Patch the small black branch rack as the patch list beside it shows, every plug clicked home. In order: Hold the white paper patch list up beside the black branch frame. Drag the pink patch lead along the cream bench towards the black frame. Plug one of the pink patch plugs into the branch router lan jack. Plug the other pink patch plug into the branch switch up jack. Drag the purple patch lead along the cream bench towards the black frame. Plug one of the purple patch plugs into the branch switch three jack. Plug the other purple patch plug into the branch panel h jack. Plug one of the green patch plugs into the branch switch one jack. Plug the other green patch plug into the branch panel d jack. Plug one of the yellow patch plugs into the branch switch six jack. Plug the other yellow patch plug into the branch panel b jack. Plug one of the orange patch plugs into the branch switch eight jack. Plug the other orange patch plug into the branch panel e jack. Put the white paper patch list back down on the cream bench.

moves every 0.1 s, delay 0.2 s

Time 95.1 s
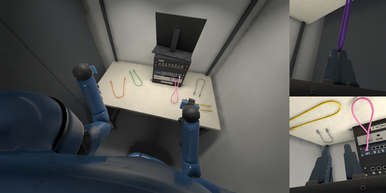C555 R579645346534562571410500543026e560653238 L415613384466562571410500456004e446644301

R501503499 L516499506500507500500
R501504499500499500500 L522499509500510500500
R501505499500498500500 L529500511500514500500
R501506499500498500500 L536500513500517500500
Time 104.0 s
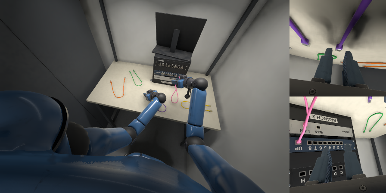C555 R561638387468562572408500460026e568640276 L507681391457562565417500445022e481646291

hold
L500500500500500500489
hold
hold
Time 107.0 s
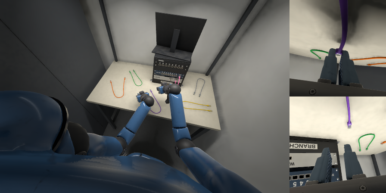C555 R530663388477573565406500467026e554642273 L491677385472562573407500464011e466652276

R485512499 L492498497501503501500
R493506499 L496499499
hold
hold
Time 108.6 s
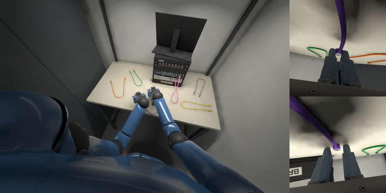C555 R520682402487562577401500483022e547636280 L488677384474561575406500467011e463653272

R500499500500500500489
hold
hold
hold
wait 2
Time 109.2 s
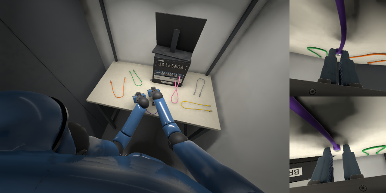C555 R520682402487562577401500483012e547637280 L488677384474561575406500467011e463653272

hold
R500502500
R500503500500500500494
R500503499500500500494
R500503499499500500494
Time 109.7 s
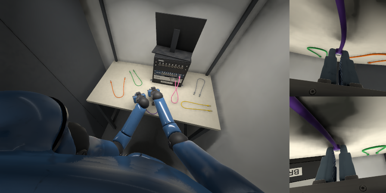C555 R520682403487562578401500483011e547636280 L488677384474561575406500467011e463653272

R500503500497500499500
R500503500495500499500
hold
R500503499498500500500
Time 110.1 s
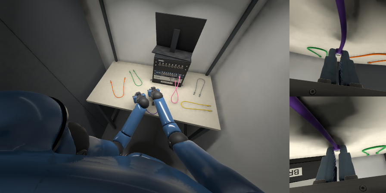C555 R520682403487563576401500483011e546636281 L488677384474561575406500467011e463653272

hold
hold
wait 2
R500497500 L500494500
R501489499 L501487501500501500500
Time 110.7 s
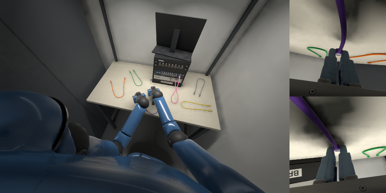C555 R520682403487565575401500483011e546635282 L488677384474561575406500467011e463653272

R508477499500501500500 L507480503500502500500
R516471497500502500500 L514477505500504500500
R526468496500503500500 L523479509501508500500
R535469495500504500500 L531483512502511500500
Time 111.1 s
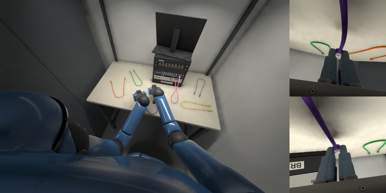C555 R525672402489565575401500485011e548637280 L492668386478561576404500472011e465653275

R539469494501505500500 L534485514502512500500
R540469494501505500500 L535486514502512499500
R539469494501504500500 L535486513502512499500
R539469494500504500500 L534486513502512500500
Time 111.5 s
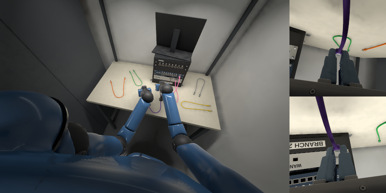C555 R540659399493565576400500492011e553639277 L505662392490559580401501488011e469651280

R539469494500505500500 L534485513502512500500
R539468494501505500500 L535485513501512499500
R539469494501504500500 L535486513501512499500
R539469494500504500500 L534486513502512499500
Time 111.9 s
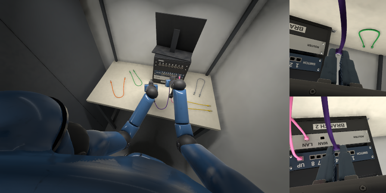C555 R557645396498564577400499498011e559639278 L521656398506557582400501506011e475649287

R539469494500505499500 L534485512502512499500
R539468494501505499500 L534485512502512499500
R539469494501504500500 L534486512502512499500
R536471494500504500500 L532487511501511499500
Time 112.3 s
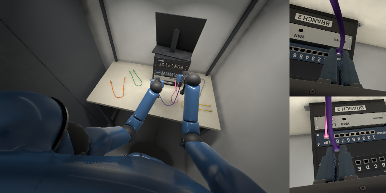C555 R577630393504563577400500506011e565637281 L538649404523554581404502526011e481645295

R528477495500503500500 L525489509501509499500
R519484497500502500500 L516492506501506499500
R509492499 L507496502
hold
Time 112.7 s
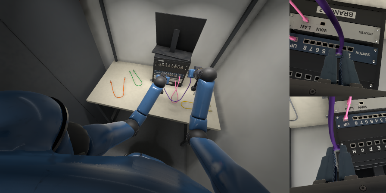C555 R588621391507563577400500510011e571633284 L548645408533553578407503537011e485641300

hold
L500500500
R500500499
L500501501500501500500
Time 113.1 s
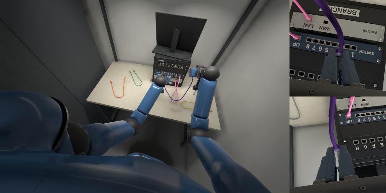C555 R588621391507563577400500510011e571633285 L548645408533553578407503537011e485641301

L501506507504503499500
L502512513507505497500
L502514514508506496500
L502511512508506496500
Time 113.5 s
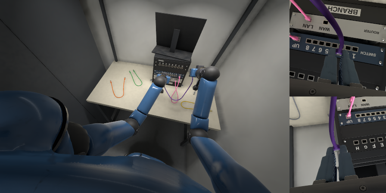C555 R588621391507563577400500510011e571633285 L549648411537548579409502541011e484641301

L502507510
L502503509
L503500508
L502499507
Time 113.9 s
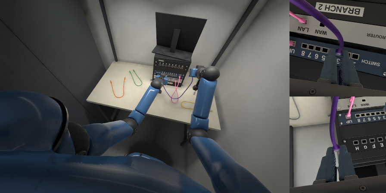C555 R588621391507563577400500510011e571633284 L550651416543541580411503546011e483641302

R500500500 L501499506
L500499504
L499500502
L498501503
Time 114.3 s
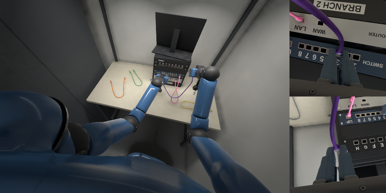C555 R588621391507563577400500510011e571633285 L551651418543542580411503546011e484639304

L497502503
L496502503498499501500
L497501503492499503500
L498499503487498505500
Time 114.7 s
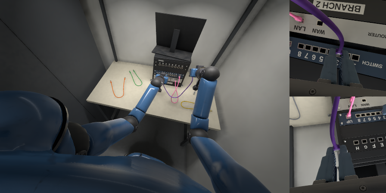C555 R588621391507563577400500510011e571633285 L550652418543544579412503546011e483639305

L499498504485496506500
L500498504486495507500
L500498504492493508500
L501498503497491508500
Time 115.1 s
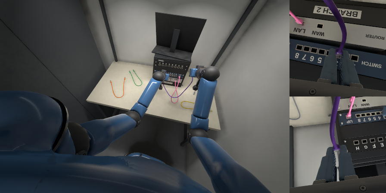C555 R588621391507563577400500510011e571633285 L550651419533564569409504541011e488633312

L502498503501490506500
L502499501504491504500
L502499500504493499500
L502499500502496495500
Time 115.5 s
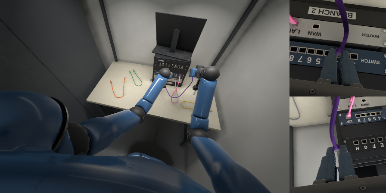C555 R588621391507563577400500510011e571633284 L551651419518565574404496527011e494629313

L501499500501498496500
L501499500
hold
hold
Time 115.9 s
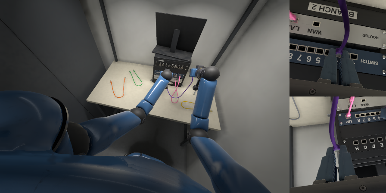C555 R588621391507563577400500510011e571633284 L551651419518563575403499524011e494630312

L501498500508501497500
L502497500516501495500
L501496499519500495500
L501495499519500495500
L500496500520500495500
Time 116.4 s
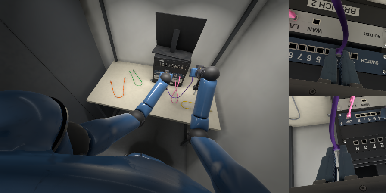C555 R588621391507563577400500510011e571633284 L551650419521550584403500524011e491635306

L500496500519500495500
L500497500517500496500
L501498501515501497500
L502499502508501498500
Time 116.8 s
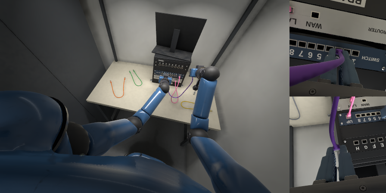C555 R588621391507563577400500510011e571633284 L551650420523523595403500524011e488639301

L502500503
L502500503499500500500
L502500504
hold
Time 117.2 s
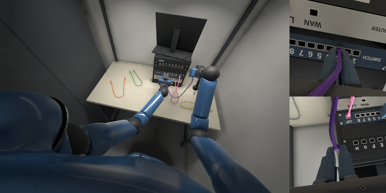C555 R589621391507563577400500510011e572633285 L552650421524513596403500524011e489639301

hold
hold
L500500500
L499500496
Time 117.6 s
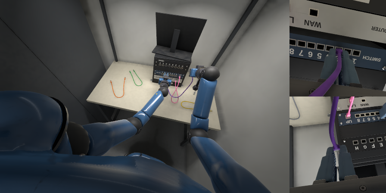C555 R589621391507563577400500510011e572633285 L552650421524514596403500524011e489639302

L500500495
hold
hold
hold
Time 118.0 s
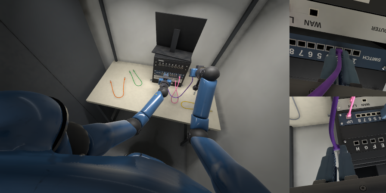C555 R588621391507563577400500510011e571633284 L551650420524514596403500524011e488640300

hold
L500500498500500500510
L500500499500500500507
L500499497499501500500
L499498493497500501513
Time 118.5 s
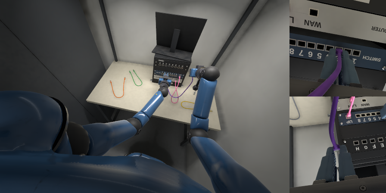C555 R588621391507563577400500510011e571633284 L551650420524513596403500524011e488639301

L496494486493500502500
L494491482489500503500
L494484480485500504500
R499499500 L494478479483500504500
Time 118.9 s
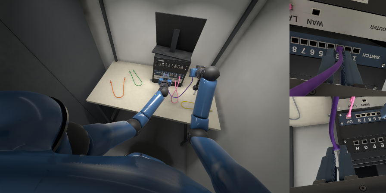C555 R588621391507563577400500510011e571633284 L550648416524521595403500524018e486641298

R495500504501500500500 L492472480484502504500
R489501508503500500500 L489469483485504504500
R479502514506501501500 L481469488485507505500
R471503519508501501500 L476473493487510505503
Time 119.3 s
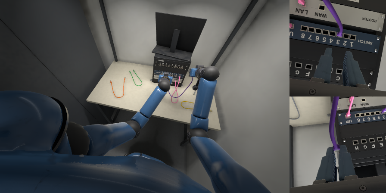C555 R587621392507562578400499510011e570633284 L547637407524544586404500527024e487641299

R473502518507500500500 L479479496490510503500
R481501513505500500500 L484486498493507502500
R491501506 L492493499496503502500
L498498500
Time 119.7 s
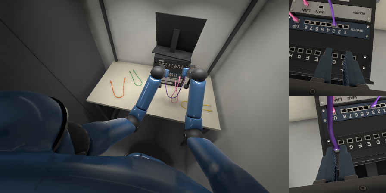C555 R576622400508554584401498511011e565634284 L539627404532560574408500540024e485638306

L500499500500500500500
hold
hold
hold
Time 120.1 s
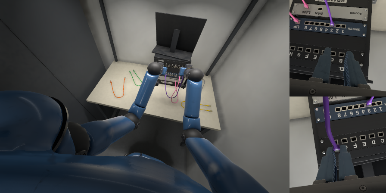C555 R575622401508553584401497511011e564634284 L537625404533562572409500542027e485637307

hold
hold
R502506507505497500500
R504512514509494500500
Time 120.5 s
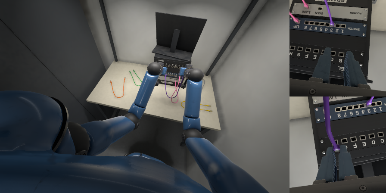C555 R575622401508553584401497511011e565634284 L537625404533562572409500542027e485637307

R505513514509494500500
R504511513508495500500
R503507511505497500500 L500500500
R503503508
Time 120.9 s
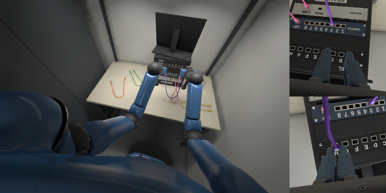C555 R576627406501543590400497503011e567636282 L537625404533562572409500542027e485637307

R502500508
R501499508
R501500505
R501500503
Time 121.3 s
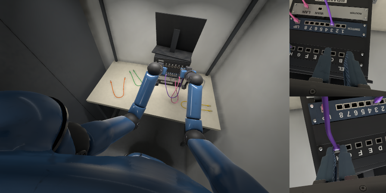C555 R578629411499541591400497501011e568634284 L537626404533561572409500542027e485637307

R502500501
R503501500
R504502500499500499500
R505502500497501500500
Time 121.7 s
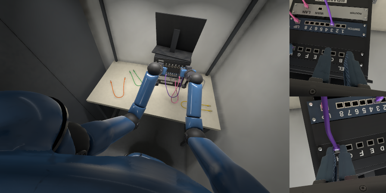C555 R578629412499541591400497500011e568634284 L538625404533561572409500542027e485637307

R504501501492502501500
R504500501486503502500
R504499502484504501500
R503499503484505500500
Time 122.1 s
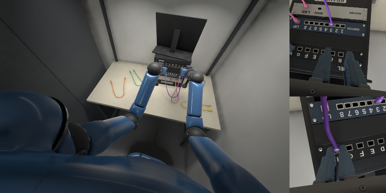C555 R579629412499549587400496501011e569630289 L538625404533561572409500542027e485637307

R502498503489507498500
R501498502494509495500
R500499501498509494500
R500499501500509495500
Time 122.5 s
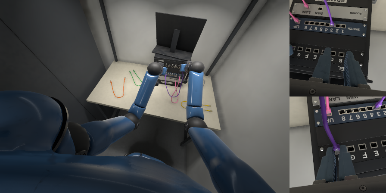C555 R578628412509566575401500512011e566623296 L538626404533561572409500542027e485637307

R500499502503508499500
R500499502504505503500
R500499501503502503500
R500499500501501501500
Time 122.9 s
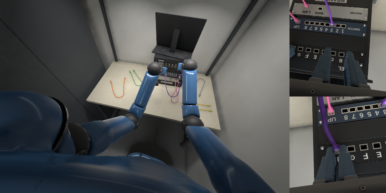C555 R578628413518564575403501523011e563623296 L538625404533561572409500542027e485637307

hold
hold
hold
hold
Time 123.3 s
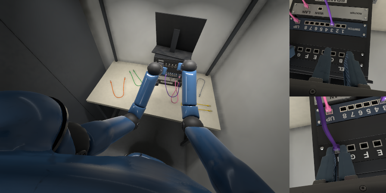C555 R578628413519563575403500524011e563623296 L537626404533562572409500542027e485637307

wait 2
R499498499509500498500
R499497499517500496500
R499496499520500495500
R500495499520500495500
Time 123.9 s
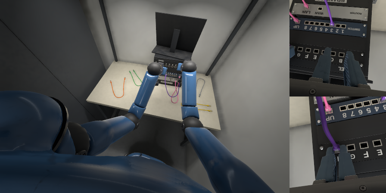C555 R578628413520556581403500524011e563629291 L537626404533562572409500542027e485637307

R500496499520500495500
R500497500520500495500
R501498500518500496500
R501498501515500496500
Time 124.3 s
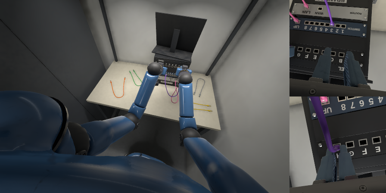C555 R578627413523528593403500524011e561637281 L537626404533562572409500542027e485637307

R501498502508500498500
R501499503
R501499504499500500500
R501499504
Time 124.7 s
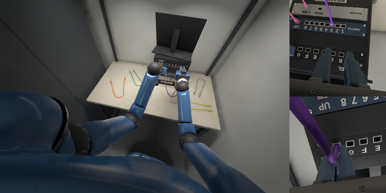C555 R578627414524511597403500524011e561638279 L537626404533562572409500542027e485637307

hold
hold
hold
R500500499
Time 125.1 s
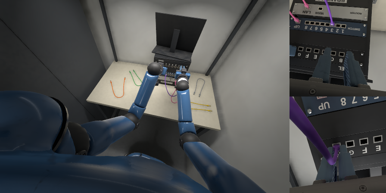C555 R578627414523512596403500524011e562638280 L538625404533561572409500542027e485637307

R499500495
hold
R499500495500500500500
hold
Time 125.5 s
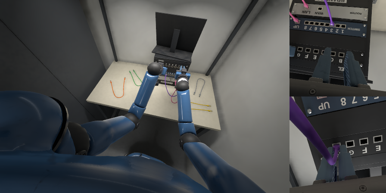C555 R578627413524511597403500524011e561638278 L537626404533562572409500542027e485637306

hold
R499500497499500500510
R499499499499500500507
R499499497
